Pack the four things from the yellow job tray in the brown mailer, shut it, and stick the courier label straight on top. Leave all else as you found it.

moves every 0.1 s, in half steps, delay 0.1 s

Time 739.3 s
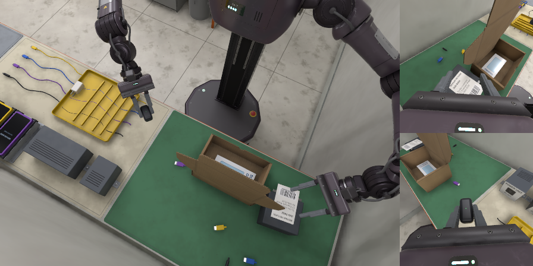C568 R466698345531569434410500457029e431649465 L580686271427567484479500598065e654643353

R607500440499476498500
R607500440500478500500
R607500440500478500500
R607500443500478500500
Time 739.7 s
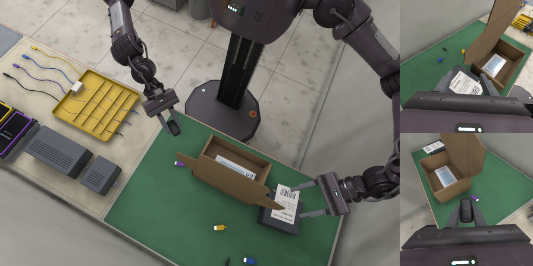C568 R491698331543568441419500441029e436661442 L580686271427567484479500598065e654643353

R607498443500478500500
R606498441500478500500
R604500442500478500500
R604500442499476498500
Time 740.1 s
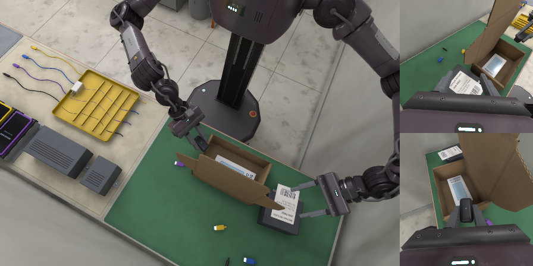C568 R514698317552569450431500428029e446664419 L581686271427567484479500598065e654643353

R604498442499476498500e578484407
R602498444498478501500
R597498450498480501500
R583498455499484498500
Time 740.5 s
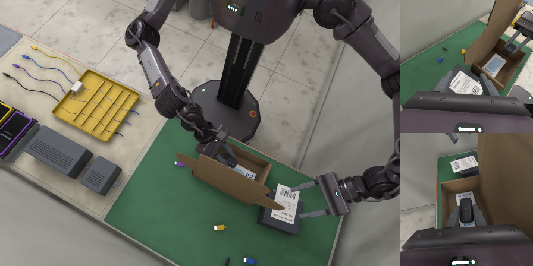C568 R538699304561569460445500417029e463660398 L581686271427567484479500598065e655643353

R560498467499488498500
R538498480500492500500
R515498494
R503496500
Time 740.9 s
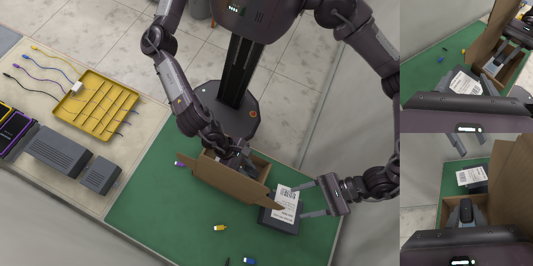C568 R553699296565569467454500411029e476653387 L581686271427567484479500598065e655643353

R498498504
hold
hold
hold
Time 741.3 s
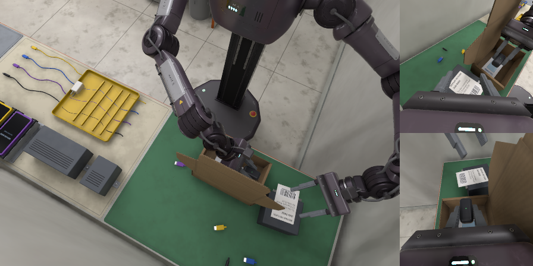C568 R553699295565569467454500411029e477653386 L580686271427567484479500598065e655643353

R498498504
R496498505
hold
hold
hold
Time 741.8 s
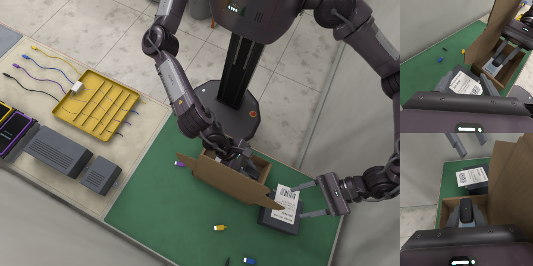C568 R553699295565569467454501411029e476653387 L580686271427567484479500598065e655643353

R502516503
R506536501
R509560499497500500500
R510570497
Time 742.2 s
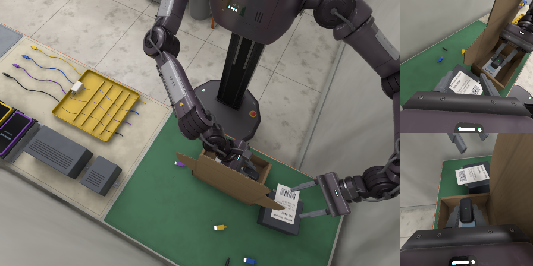C568 R553703295565569467454501411029e478654387 L580686271427567484479500598065e655643353

R508566501
R503550500
R501534502
R501522504
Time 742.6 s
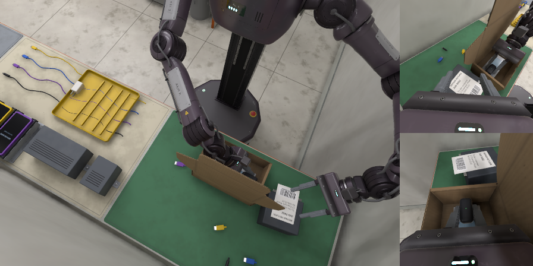C568 R555718294565568466454500411029e483657387 L581686271427567484479500598065e655643353

R498510504
hold
hold
hold
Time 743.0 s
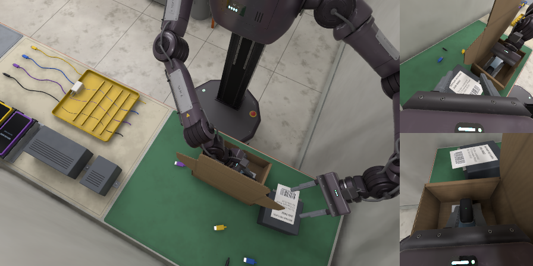C568 R555721294565568466454500411029e484658387 L580686271427567484479500598065e655643353

R501498504500500500511
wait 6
R498496504
hold
hold
hold
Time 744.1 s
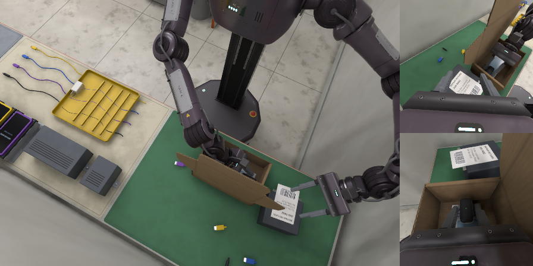C568 R555721294565568466454500411040e484658387 L580686271427567484479500598065e655643353

R500480503
R498458504
R493430507e481492501
R482416516500504500500e466494505
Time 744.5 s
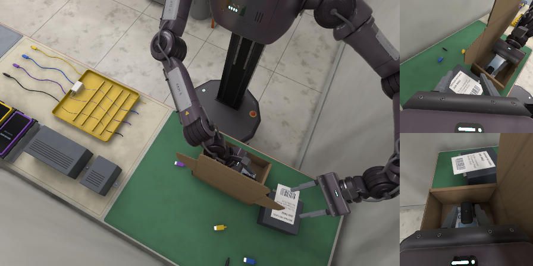C568 R555715294565568466454500411040e483657387 L581686271427567484479500598065e655643353

R449430532500510500500e437508526
R413456550501516502500
R396480560503520500500
R391492561503522500500
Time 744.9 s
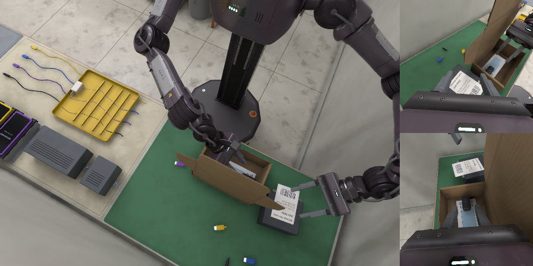C568 R542702302560569460446499416040e468659394 L581686271427567484479500598065e655643353

R391498561503522500500
R394496562501522502500e435516584
R394496562501522502500e441510586
R391498561503520500500e445500589
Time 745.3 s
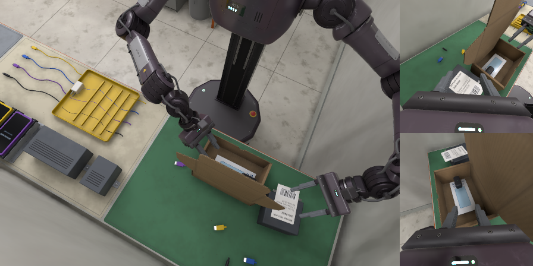C568 R518701315552570451432500427040e451664412 L580686271427567484479500598065e655643353

R391496561502520499500
R391496561501522502500
R391496561501522502500
R391496561501520502500
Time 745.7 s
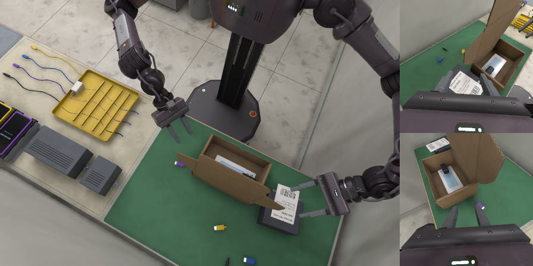C568 R496700327544571445422500437040e439662434 L580686271427567484479500598065e654643353

R391496561501522502500
R391496561503522500500
R391496561503522500500
R391498561501522502500
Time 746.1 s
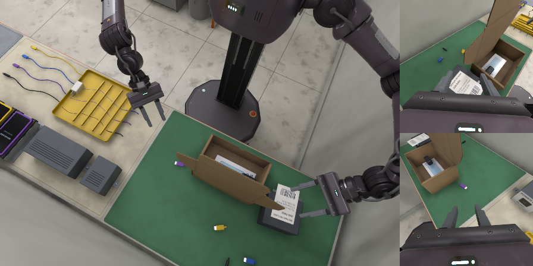C568 R469699341533572439412500453040e432654455 L580686271427567484479500598065e654643353

R391500564501524502500
R393502567503526500500
R394506569503530500500
R394510569503532500500
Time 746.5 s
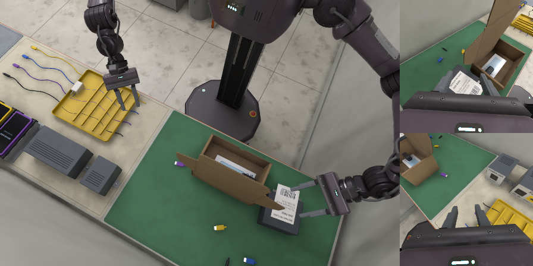C568 R445700355520574435404500471040e430638473 L580686271427567484479500598065e654643353

R397516572503536500500
R398518574503538500500
R399518575503538500500
R399520575503538500500
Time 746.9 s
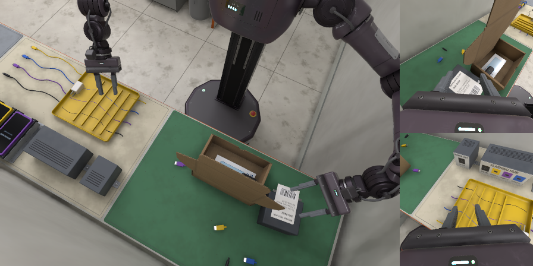C568 R423703371502575434400501498040e431617483 L580686271427567484479500598065e654643353

R397520576503540500500
R399520575503540500500
R407518569503536500500
R420514563503530500500
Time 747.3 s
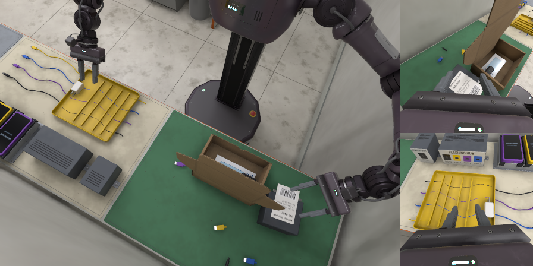C568 R400708387483577438404501528040e434606485 L580686271427567484479500598065e654643353

R441510548503522500500
R463506531503516500500
R483504514
R495500506
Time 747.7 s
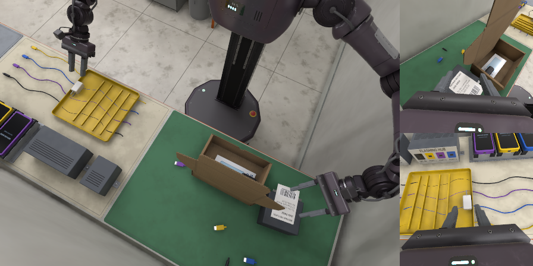C568 R389710396474578443409500542040e435604485 L580686271427567484479500598065e654643353

hold
hold
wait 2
R503498500
R504500499
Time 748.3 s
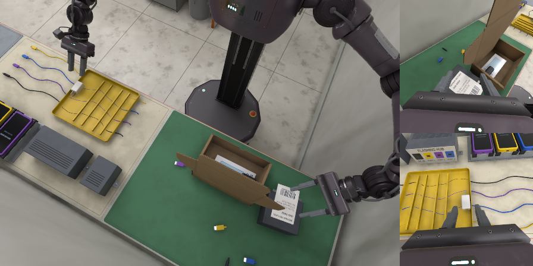C568 R388710396474578443409500542040e434604485 L580686271427567484479500598065e654643353

hold
hold
hold
R495510494500500500497
R491522484
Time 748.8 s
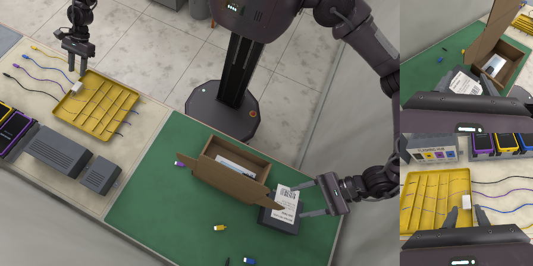C568 R389710396474578443409500542040e434604485 L580686271427567484479500598065e654643353

R489530478
R488530477
R490528480
R494524485
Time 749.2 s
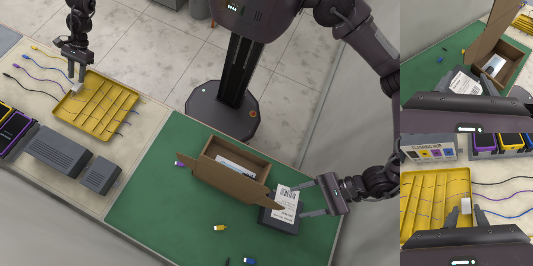C568 R386716391474578443409500542037e432614483 L580686271427567484479500598065e654643353

R493518487
R496514491
R498508494
hold
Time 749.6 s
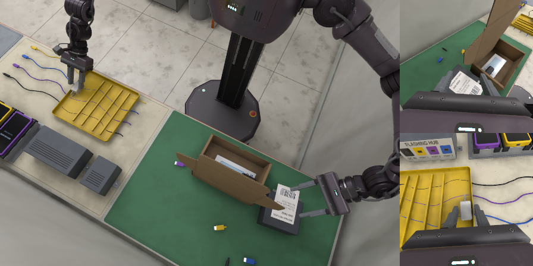C568 R385721388474578443409500542037e431622482 L580686271427567484479500598065e654643353

hold
hold
hold
R501498502500500500485
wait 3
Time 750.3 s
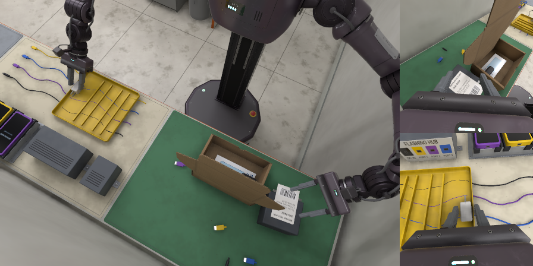C568 R384721388474578443409500542037e431622482 L580686271427567484479500598065e654643353

hold
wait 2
R502498503500500500495
hold
R501498502
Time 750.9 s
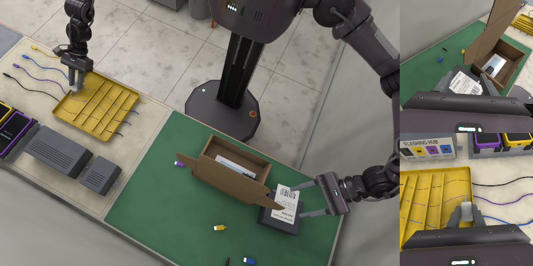C568 R385721388474578443409500542027e431622482 L580686271427567484479500598065e654643353

hold
R501496502
R502482506
R509464509
R533448501500492500500
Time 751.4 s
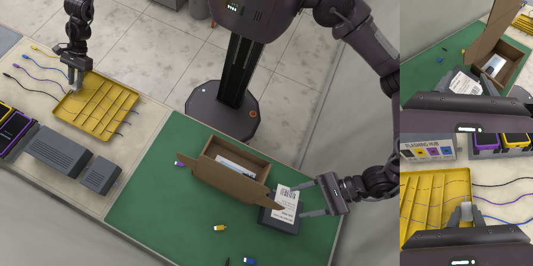C568 R385719388474578443409500542027e431621482 L580686271427567484479500598065e654643353

R558442488500482500500
R583452465500472500500
R602468446499466498500
R610476441497462500500
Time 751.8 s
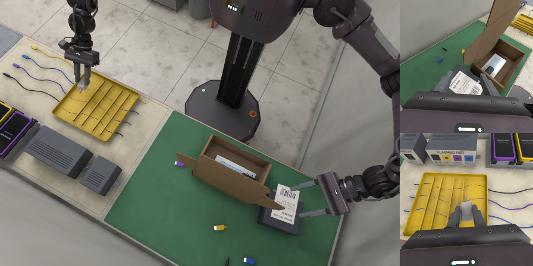C568 R399708383483578440404500527027e433611484 L580686271427567484479500598065e654643353

R610476441498462501500
R610476441500462500500
R610476443500462500500
R610476443500462500500
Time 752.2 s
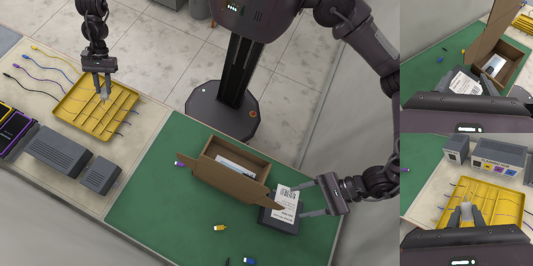C568 R423704369501578437400500499027e431617483 L580686271427567484479500598065e654643353

R610476443500462500500
R610478443499462498500
R608480444500464500500e496588426
R608484442500466500500
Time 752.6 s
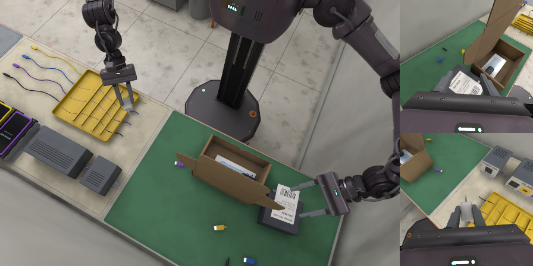C568 R447699356519577440405500470027e430637475 L580686271427567484479500598065e654643353

R607486440500468500500
R607490440500472500500
R606494441500474500500
R606496441500474500500
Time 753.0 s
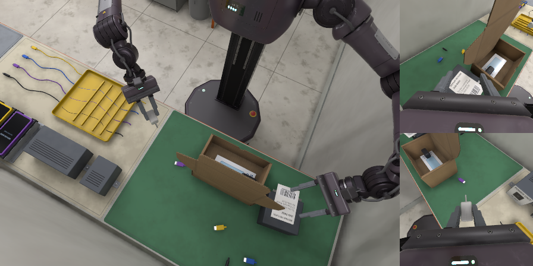C568 R471697342532578446414499449027e431652454 L580686271427567484479500598065e654643353

R606494441500474500500
R606494441499474498500
R606494441499474498500
R604496442500474500500
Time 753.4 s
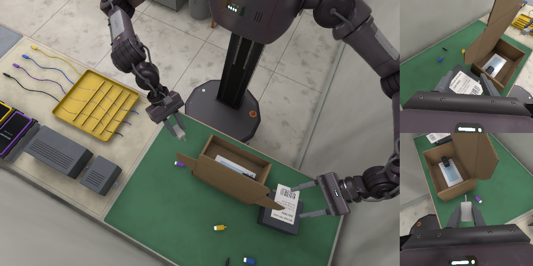C568 R495696328543578454426500432027e437659430 L581686271427567484479500598065e654643353

R603494441500476500500
R604494442500476500500
R602494444497474500500
R593494448497476500500
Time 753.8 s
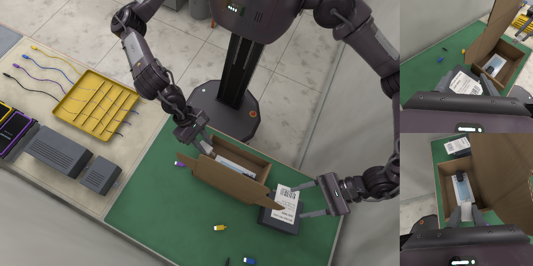C568 R518695315551578463441500419027e449657408 L581686271427567484479500598065e655643353

R579494456500480500500
R558496468500486500500e557480449
R538496480499492498500e541488468
R515496494499496498500e521494485
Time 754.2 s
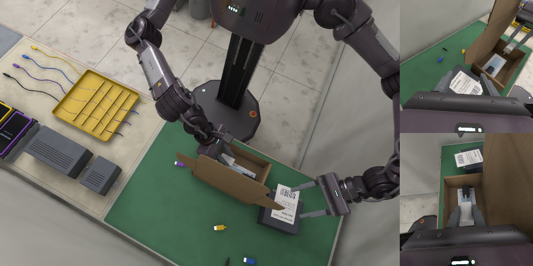C568 R534695305555578471453500412027e463652392 L581686271427567484479500598065e655643353

hold
hold
R500498503
R501502502
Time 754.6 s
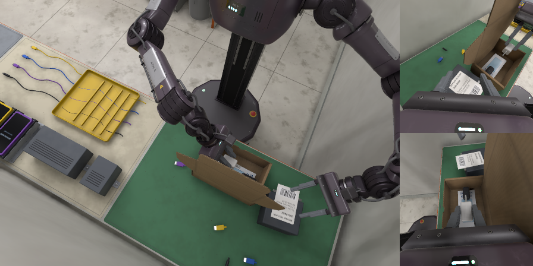C568 R535695305556578471454500411027e465652391 L580686271427567484479500598065e655643353

R504516502
R506536501
R507560500
R509574499
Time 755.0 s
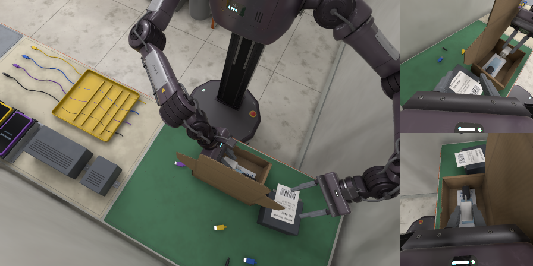C568 R536699304556578471454500411027e466653391 L581686271427567484479500598065e655643353

R508568497
R504552499
R502536503
R500522503
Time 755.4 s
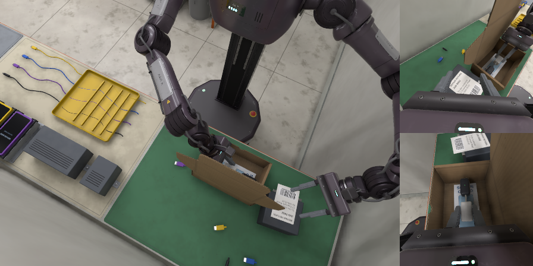C568 R538715303556578471454500411027e470657392 L581686271427567484479500598065e655643353

R498512504
hold
hold
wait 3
R498496504
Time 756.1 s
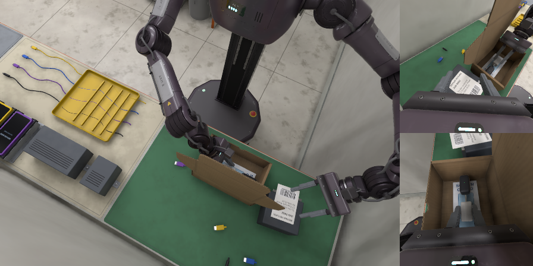C568 R538717303556578471454500411027e470658392 L581686271427567484479500598065e655643353

hold
R498496504
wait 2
R500498503498500501511
hold
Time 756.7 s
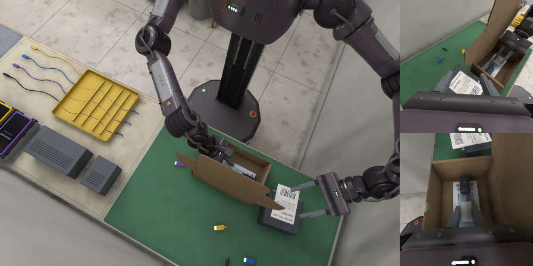C568 R538717303556578471454500411027e470658392 L580686271427567484479500598065e655643353

hold
hold
hold
hold
R498482504 L498496504499502498500
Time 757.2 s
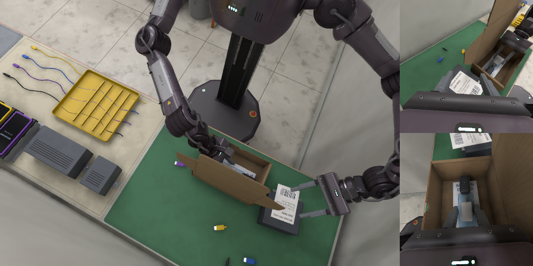C568 R538717303556578470454499411038e470658392 L580686271427567484479500598065e655643353

R498462504 L496494505
R495438506501500502500 L496492505500502500500e496492491
R487422512502500503500 L496492505500504500500e497484490
R461416521505500506500 L498490504499504498500
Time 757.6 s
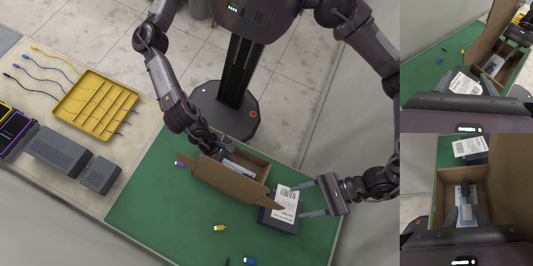C568 R537707304555578471454499411038e468656392 L580685271427567486481500598065e654642352

R436422534507500513500 L496490505499506498500
R420428540509500516500e448434503 L492488506499506498500e487496485
R413434543510500517500e442412505 L492486506499506498500e489492485
R411434544510500517500e444404511 L495486506499506498500e488494484
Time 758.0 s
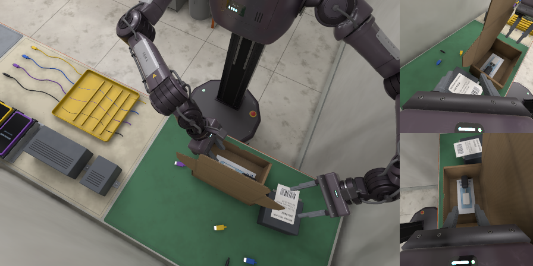C568 R523691310547585475454499411038e459646392 L579683271427568488485501599065e654640350

R413436543510500517500e454400516 L495488506499506498500e487496482
R412436529511500522500e478388504 L494490505499506498500e486498483
R416440506513500525500e509382489 L495490504499506498500e487496485
R433456472514500527500e556392462 L498492504e491494487
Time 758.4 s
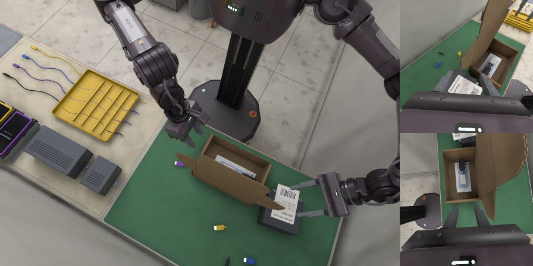C568 R503677317533593481454499411038e448624396 L577681272428569492490501599065e652638348

R454470447513500528500e597410443 L500494503500502500500e493494490
R475482452509500523500e599438449 L500496503500502500500e493494490
R485488466505500514500e580462464 L498494504500502500500e491496491
R491494487502500506500 L495494506e491502491
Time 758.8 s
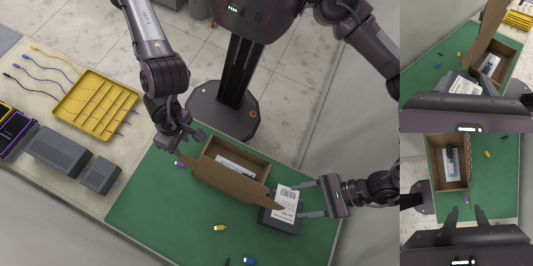C568 R495671307516598490454499411038e463604387 L578680271428569493492501600065e652636347

Le493504493
R496500505 L496496505499500498500
hold
R502500503 L501500504
